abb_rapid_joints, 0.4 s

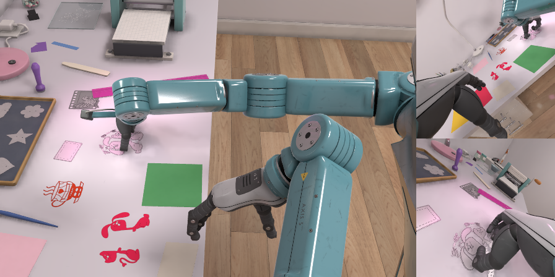R joints 107 11 -60 39 25 -105 104, 777 -292 -4, 12 1 -99, 5 -100 0, 22, tips 17 21 107, 17 72 108, 6 44 75. L joints 118 24 -62 121 68 -115 85, 535 71 134, 0 -1 -100, -100 0 0, 96, tips 15 12 123, 21 -106 124, 4 -106 125. Torso joints 40. Camera 575 544 722, 1 -76 -65, -100 -4 3
T_ROB_R: MoveAbsJ [106.5,11.3,-60.4,39.3,24.6,-105.2,104.2], vmax, fine, tool0;
T_ROB_R: g_MoveTo 22.2;
T_ROB_R: Set_thumb [16.9,20.8,106.5];
T_ROB_R: Set_index [16.6,72.4,107.7];
T_ROB_R: Set_middle [6.1,43.6,74.6];
T_ROB_L: MoveAbsJ [118.0,23.8,-61.8,121.3,67.9,-115.2,84.8], vmax, fine, tool0;
T_ROB_L: g_MoveTo 96.0;
T_ROB_L: Set_thumb [15.2,12.0,123.1];
T_ROB_L: Set_index [21.2,-105.7,124.2];
T_ROB_L: Set_middle [4.1,-106.2,125.3];
Set_torso [39.6];

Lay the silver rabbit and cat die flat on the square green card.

T_ROB_R: MoveAbsJ [106.4,11.2,-60.4,39.2,24.6,-105.2,104.2], vmax, fine, tool0;
T_ROB_R: g_MoveTo 7.2;
T_ROB_R: Set_thumb [16.4,23.2,105.1];
T_ROB_R: Set_index [17.6,68.2,106.3];
T_ROB_R: Set_middle [6.1,43.7,69.3];
